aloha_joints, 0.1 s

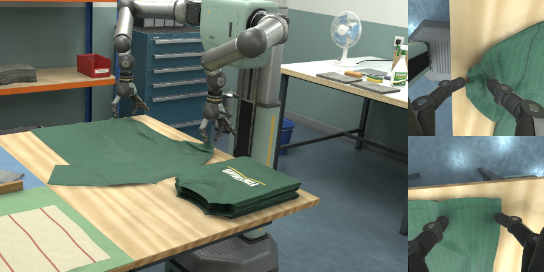R joints 90 63 -120 120 -64 -14 -36, 381 -320 35, -2 0 -100, -100 0 2, 64, tips 0 -48 145, 23 100 131, 0 34 147, -23 102 129. L joints 91 37 -122 139 -68 -23 8, 290 172 58, 0 1 -100, 100 1 0, 29, tips 0 25 145, 23 -102 129, 0 -22 147, -23 -103 129. Torso joints 773. Base. Camera 1603 1670 733, -61 -72 -32, -78 63 8
[1.583, 0.638, -2.131, 2.428, -1.187, -0.403, 0.147, 0.23, 0.000, 0.025, 0.145, 0.023, -0.102, 0.129, 0.000, -0.022, 0.147, -0.023, -0.103, 0.129, 1.578, 1.099, -2.098, 2.101, -1.124, -0.238, -0.629, 0.51, 0.000, -0.048, 0.145, 0.023, 0.100, 0.131, 0.000, 0.034, 0.147, -0.023, 0.102, 0.129, 0.773, 0.000, 0.000, 0.000]

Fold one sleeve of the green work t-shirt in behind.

[1.579, 0.641, -2.135, 2.429, -1.185, -0.409, 0.145, 0.23, 0.000, 0.025, 0.144, 0.023, -0.103, 0.129, 0.000, -0.023, 0.147, -0.023, -0.103, 0.129, 1.576, 1.104, -2.100, 2.105, -1.122, -0.242, -0.631, 0.36, 0.000, -0.039, 0.145, 0.023, 0.102, 0.129, 0.000, 0.022, 0.147, -0.023, 0.102, 0.129, 0.773, 0.000, 0.000, 0.000]
